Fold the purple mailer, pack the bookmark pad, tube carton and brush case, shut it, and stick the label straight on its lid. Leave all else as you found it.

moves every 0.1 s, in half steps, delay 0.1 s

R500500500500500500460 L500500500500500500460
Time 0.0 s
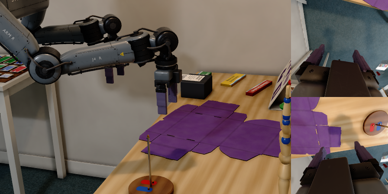C520 R510639596500600500465500407094e420595583 L462644694500600500465500406094e377600714

R478512490499512493460 L515516485501488487460
R445530475497532483460 L539538463502472466460
R425542466496540479500 L546550451503464455460
R428540470497538477460 L544546450501464454460
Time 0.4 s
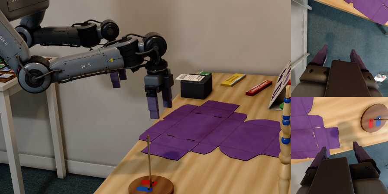C520 R502643593508600498451502413078e412601580 L467650689516599502478506403069e376599715

R437534474497538477460 L549540454500466456460e605496598
R435534473496538479460 L545538459500466456460e616518539
R432534465496538479460 L539538458502464457468e572536471
R425538466501538478466 L530536457493462466500e524534443
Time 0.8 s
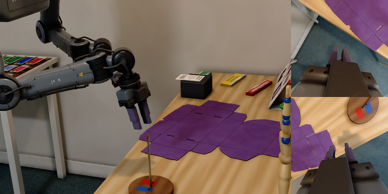C520 R487651587524597490429511431027e391609569 L478659679545588512507509401011e394599731

R420540468505540478500 L528534453478460475500
R416542471512544479500 L522532455465462486500
R415542470516544479500 L519528454451464498500
R414540472519542478500 L514526454445464501500
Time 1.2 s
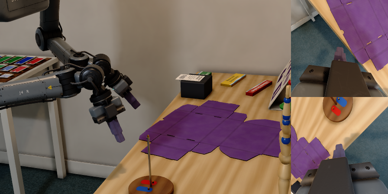C520 R469659580536592487414527457000e369610557 L483666669555583510536487408000e396605720

R415540470521540479500 L512524455444464503500
R414540468521540479500e369472557 L509522451444466503500
R413540470521542477500e379462549 L510520454444466503500
R414540468521542477500e393456538 L512520455442464502500
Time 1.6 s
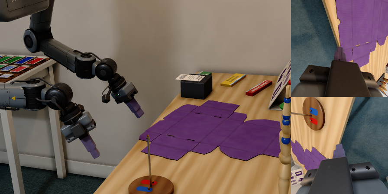C520 R450668573547588488412546491000e341606565 L486671658554584490559454434000e386604713

R415538469521540479500e410452530 L512518455444464503500
R441526480515528485500 L508510468460476502500
R475510491 L503504488482492501500
R500502500501502498500
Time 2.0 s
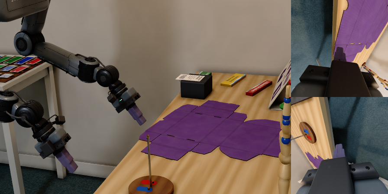C520 R435675568555582487420557519000e322597572 L488675650556578474571438467000e380604702

R504500502
hold
hold
R500498500 L500498500
R500488500e500488500 L500486500e499488497
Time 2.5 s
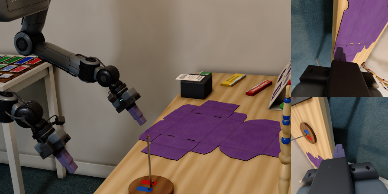C520 R436675568555582487420557519000e321596572 L488675650556578473571438467000e380604703

R500474500e500474500 L500474500e499472497
R500468500e500466500 L500468500e500466500
R500474500e500472500 L500474500e502472501
Re500486500
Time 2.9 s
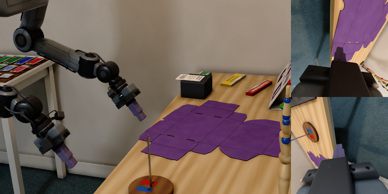C520 R436670568555582487420557519000e321592572 L488670650556578473571438467000e380600702

hold
hold
R500498500
hold
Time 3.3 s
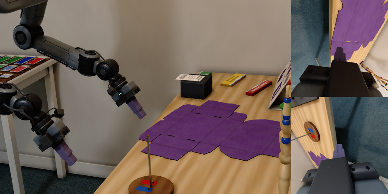C520 R436668568555582487420557519000e321590572 L488668650556578473571438466000e380598702

hold
B503505500
B509514500
B517524500
B523533500
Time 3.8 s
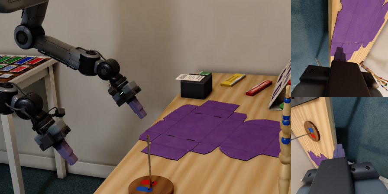C520 R437668569555582487420557519000e324590574 L490669652556578473571438467000e382598704

B528540500
B531546500
B534551500
B536553500
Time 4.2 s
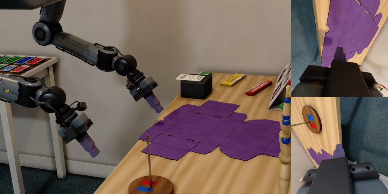C520 R455668581555582487420557519000e341590585 L508668664556578473571438467000e399598716

B536553500
B535551500
B533548500
B530543500
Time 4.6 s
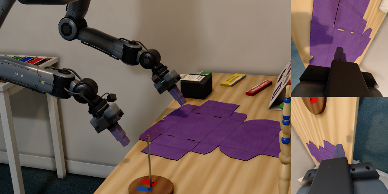C520 R478668598555582487420557519000e364590601 L531668680556578473571438466000e422598732

B525537500
B519529500
B513519500
B506509500
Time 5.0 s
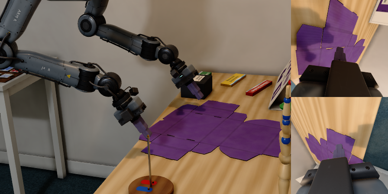C520 R495668609555582487420557519000e380590613 L548668692556578473571438466000e439598744

hold
hold
hold
hold
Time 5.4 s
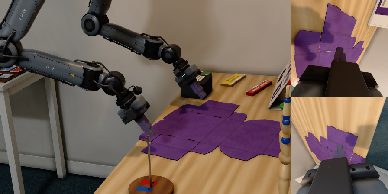C520 R496668611555582487420557519000e382590615 L549668693556578473571438466000e441598745

hold
hold
E497501
E479504
E449511
